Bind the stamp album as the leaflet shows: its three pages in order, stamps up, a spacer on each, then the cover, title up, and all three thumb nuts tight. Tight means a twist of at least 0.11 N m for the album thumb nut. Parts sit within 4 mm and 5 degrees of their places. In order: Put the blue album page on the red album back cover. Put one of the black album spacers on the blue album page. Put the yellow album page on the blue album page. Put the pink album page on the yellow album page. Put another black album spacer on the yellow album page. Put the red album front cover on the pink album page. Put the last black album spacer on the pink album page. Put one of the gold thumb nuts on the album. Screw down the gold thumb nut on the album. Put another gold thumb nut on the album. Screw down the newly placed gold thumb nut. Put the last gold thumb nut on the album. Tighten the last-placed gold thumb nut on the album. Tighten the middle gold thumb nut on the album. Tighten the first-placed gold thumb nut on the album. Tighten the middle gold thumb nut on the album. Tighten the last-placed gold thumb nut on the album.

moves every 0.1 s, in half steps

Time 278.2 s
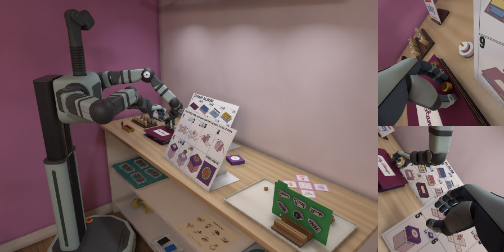C520 R459610588521594527558465574025t513521604i518558605m503558605r490558602e420570489 L469658683500600500565500424029t513481605i520440605m506440605r492466556e438564654

L496498501500496500500
hold
hold
L498500501
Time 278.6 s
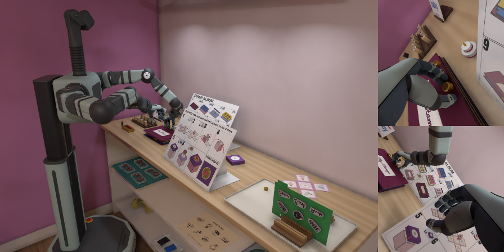C520 R459610588521594527558465574025t513521604i518558605m503558605r490558602e420570488 L469658683500600500566500425029t513481605i520440605m506440605r492466556e438564654

Lt501492500i498504500m498505500
Lt500491501m498504501
Lt500491500i499504500m498504501
Lt501489499i499504500m499505500
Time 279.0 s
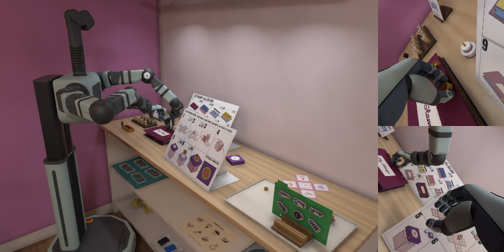C520 R459610588521594527558465574025t513521604i518558605m503558605r490558602e420570488 L469658683500600500566500425016t513473605i518445605m503444606r492466556e438565654

Li500504500m499505500
Lt502486497i500504500m500506499
Lt502484495m500505499
Lt501483495i499504500m501506498
Lt501483494m501508497
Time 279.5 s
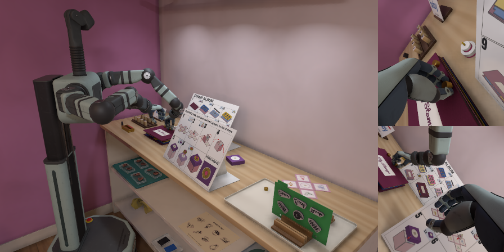C520 R459610588521594527558465574025t513521604i518558605m503558605r490558602e420570488 L469658683500600500566500425010t513469605i518445606m503448606r492466556e438565654

Lt500483494i499504500
Li499505499m501508496
Lt499484494m501508496
hold
L497500502500506500500
L496500501500530500500
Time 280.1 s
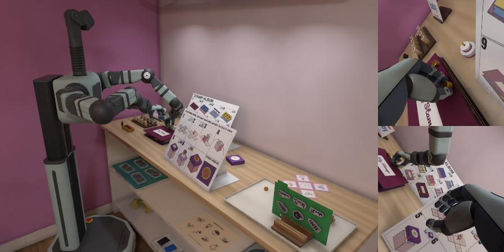C520 R459610588521594527558465574025t513521604i518558605m503558605r490558602e420570488 L469658683500600500565500424009t512468605i517445607m504449606r492466556e438564654

L494500502500556500500
L494500502500576500500
L494500502500588500500
L494500502500594500500
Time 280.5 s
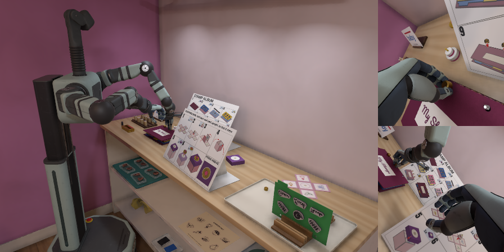C520 R459610588521594527558465574025t513521604i518558605m503558605r490558602e420570489 L469658683500600500511500401009t513468605i517444607m504449606r492466556e436554655

L493500500500596500500
L494500502500594500500
L494500502500590500500
L496500501500584500500
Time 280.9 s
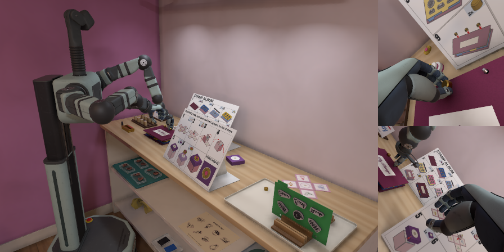C520 R459610588521594527558465574025t513521604i518558605m503558605r490558602e420570489 L468658683500600500447500415009t513467605i517443607m504449606r492466556e433546658

L496500501500578500500
L496500501500572500500
L497500500500568500500
L497500500500564500500
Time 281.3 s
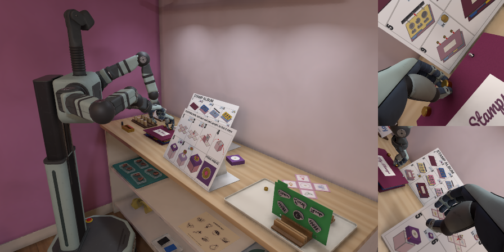C520 R459610588521594527558465574025t513521604i518558605m503558605r490558602e420570489 L467659684500600501412500452008t513467605i517443607m504449606r492466556e430542667

L497500500500564500500
L499500498500564500500
L499500498498564501500
L499500498498566501500t497498498m500507497
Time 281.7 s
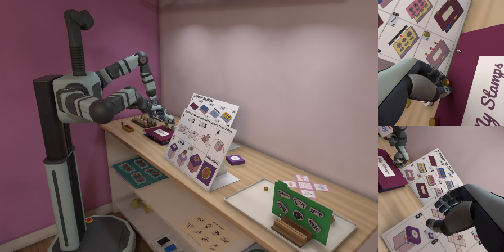C520 R459610588521594527558465574025t513521604i518558605m503558605r490558602e420570489 L467659684500600500400500496006t513466604i517440607m504453604r492466556e426543677

L499500498500570500500t496498498m500501500
L499500498500576500500t496497498m500501499
L499498498500582500500t499496499
L497498500500588500500
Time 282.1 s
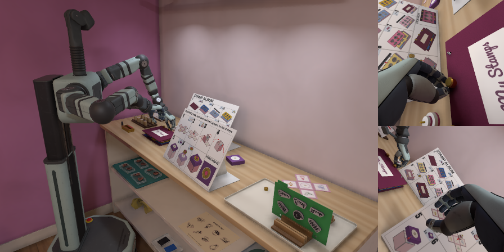C520 R459610588521594527558466574025t513521604i518558605m503558605r490558602e420570488 L468659684500600500413500550001t509464603i517446606m504454603r492466556e425548683

L497498500500594500500t501500501m500501500
L497498500500598500500i500504500
L499498498501602502500
L499498498501602502500
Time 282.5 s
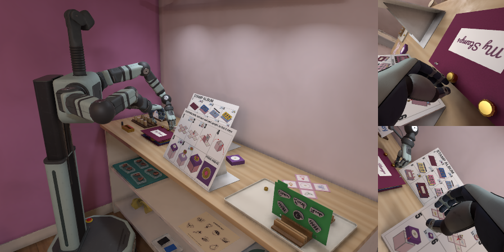C520 R459610588521594527558465574025t513521604i518558605m503558605r490558602e420570488 L468658684500600500468500595000t510465604i517450606m504455603r492466556e427559686

L499498496500602500500i500503499
L496498495500600500500
L497498500503598500500i500503500e491590512
L497496502503592500500i500502500
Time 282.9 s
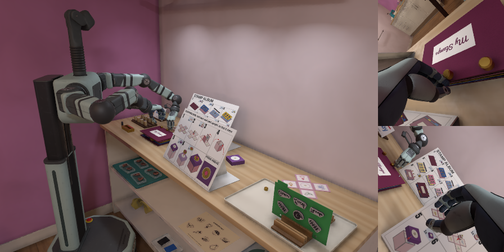C520 R459610589521594527558466574025t513521604i518558605m503558605r490558602e420570488 L469659684501600500540499592000t510465604i516453606m504455603r492466556e426578689

L495494496501588502500
L494496495501578502500
L497496492500566500500
L496498495500540500500
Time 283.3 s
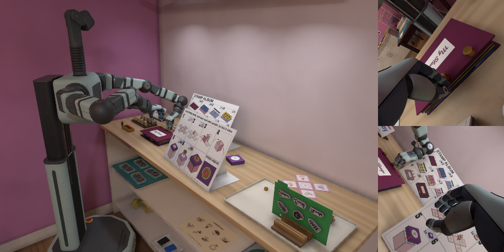C520 R459610588521594527558465574025t513521604i518558605m503558605r490558602e420570489 L469658683500600500578500563000t510465604i516455605m504455603r492466556e429586684

hold
hold
L497476500
L497452500502496499500
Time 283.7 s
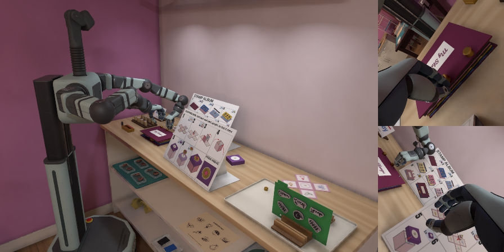C520 R459610589521594527558465574025t513521604i518558605m503558605r490558602e420570489 L469655683500600500582500558000t510465604i516454606m504455603r492466556e429585683

L505434496500478500500
L514432492498456501500
L523438490496438501500
L527446490496426501500
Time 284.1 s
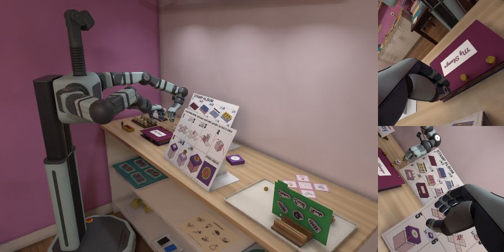C520 R459610588521594527558465574025t513521604i518558605m503558605r490558602e420570489 L473643682500600499557501582000t510465604i516454606m504455603r492466556e428574687

L532450489493420500500
L534450489493420500500
L536450491494420502500
L536448491494422502500
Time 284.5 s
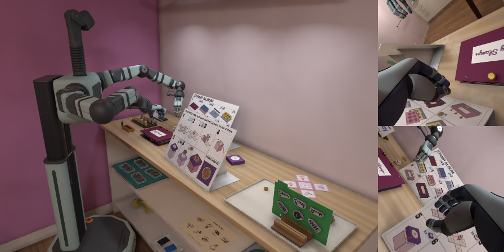C520 R459610589521594527558465574025t513521604i518558605m503558605r490558602e420570489 L481633680500600495502505600000t510465604i516454606m504455603r492466556e424562692

L534448492493420500500
L534448492493420500500
L534448495493420500500
L531448494493422498500
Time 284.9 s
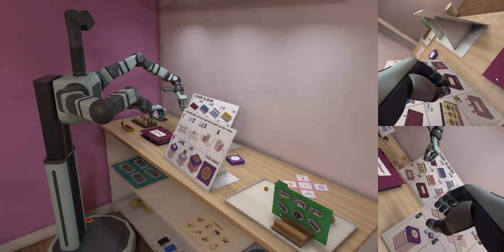C520 R459610588521594527558465574025t513521604i518558605m503558605r490558602e420570489 L489622679504599491446510584000t510465604i516454606m504455603r492466556e419545691

L526448495493422498500
L523448498493420498500
L519450498493420498500
L515450496495420496500
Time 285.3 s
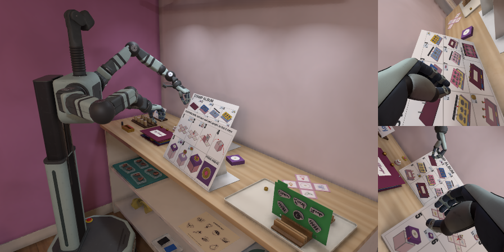C520 R459610588521594527558465574025t513521604i518558605m503558605r490558602e420570489 L494612678511599490409514540000t510465604i516454606m504455603r492466556e412529685

L509450498494422495500
L503450498492422493500
L496450501494420492500
L488450501493420490500
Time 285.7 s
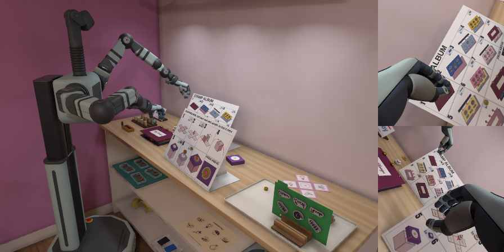C520 R459610588521594527558466574025t513521604i518558605m503558605r490558602e420570489 L495601679521598494403519483000t510465604i516454606m504455603r492466556e406517674

L482450503493420488500
L476452505493422488500
L474454505493426488500
L471460504493432488500
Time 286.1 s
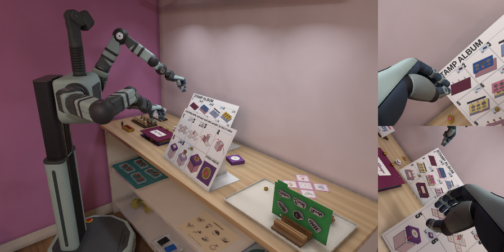C520 R459610588521594527558465574025t513521604i518558605m503558605r490558602e420570489 L491591680531595503428525435000t510465604i516454606m504455603r492466556e402510657

L475468504494446489500
L482478503497460492500
L491488504498478497500
hold
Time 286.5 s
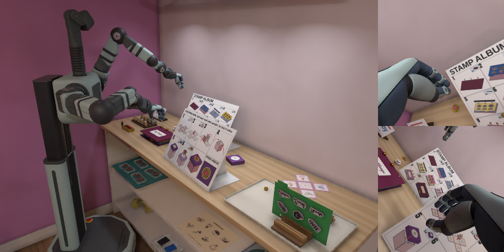C520 R459610588521594527558465574025t513521604i518558605m503558605r490558602e420570489 L488587681533594509448527419000t510465604i516454606m504455603r492466556e402509648

hold
hold
L497500500
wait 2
L500500503
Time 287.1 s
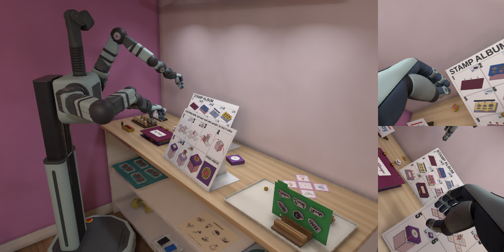C520 R459610588521594527558465574025t513521604i518558605m503558605r490558602e420570489 L488588681533594509447526419000t510465604i516454606m504455603r492466556e402509648

L500500503
L498500501
hold
hold
B502497498
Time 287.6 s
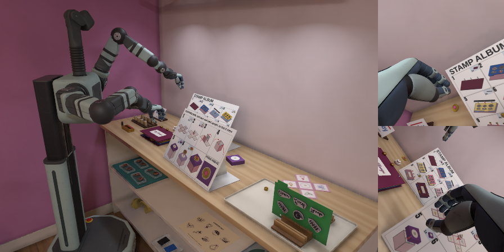C520 R459610588521594527558465574025t513521604i518558605m503558605r490558602e420570489 L488588681533594509447526419000t510465604i516454606m504455603r492466556e402509648

B507489491
B515478482
B523467473
B529457465
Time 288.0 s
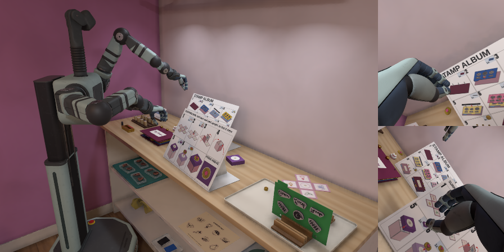C520 R464610577523594526561466571025t513521604i518558605m503558605r490558602e420570477 L497588668534594507444526422000t510465604i516454606m504455603r492466556e411509638

B532450460
B534447458
B534448458
B532451460
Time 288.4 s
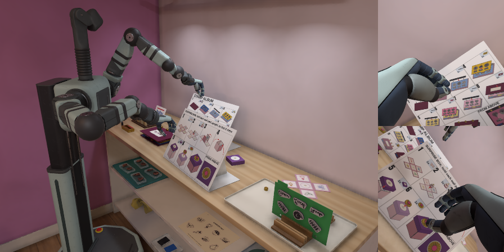C520 R476611539525594524569465563025t513521604i518558605m503558605r490558602e420570448 L520588626534594504435526429000t510465604i516454606m504455603r492466556e429509609

B527457465
B522466472
B515478481
B508489491
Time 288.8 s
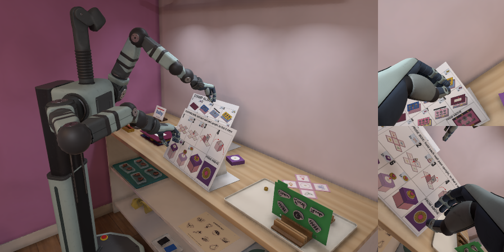C520 R481611514527594522574465557025t513521604i518558605m503558605r490558602e418570428 L532588596534594501429527435000t510465604i516454606m504455603r492466556e440509588

B506494494
B512490489
B523480478
B534471468
